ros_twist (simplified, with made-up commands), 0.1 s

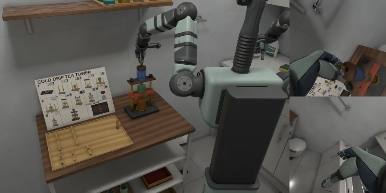R 418 -238 428, 0 0 -100, 100 0 0, 81, tips 13 -10 103, 18 89 104, 3 90 105, -11 90 102. L 497 392 349, 1 1 -100, -97 -26 -1, 10, tips 12 -27 104, 20 -50 105, 5 -50 105, -8 -36 47. Base. Camera -768 360 879, 85 1 -52, 1 -100 0

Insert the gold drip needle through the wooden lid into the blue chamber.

right_twist: {linear: {x: 0.000, y: 0.000, z: 0.000}, angular: {x: 0.00, y: 0.00, z: 0.00}}
right_gripper: {position: 0.081}
right_thumb: {thumb_x: 0.000, thumb_y: 0.000, thumb_z: 0.000}
right_index: {index_x: 0.000, index_y: 0.000, index_z: 0.000}
right_middle: {middle_x: 0.000, middle_y: 0.000, middle_z: 0.000}
right_ring: {ring_x: 0.000, ring_y: 0.000, ring_z: 0.000}
left_twist: {linear: {x: -0.001, y: -0.005, z: -0.055}, angular: {x: 0.00, y: 0.00, z: 0.00}}
left_gripper: {position: 0.000}
left_thumb: {thumb_x: 0.000, thumb_y: 0.000, thumb_z: 0.000}
left_index: {index_x: 0.000, index_y: 0.000, index_z: 0.000}
left_middle: {middle_x: 0.000, middle_y: 0.000, middle_z: 0.000}
left_ring: {ring_x: 0.000, ring_y: 0.000, ring_z: 0.000}
cmd_vel: {linear: {x: 0.000, y: 0.000}, angular: {z: 0.00}}
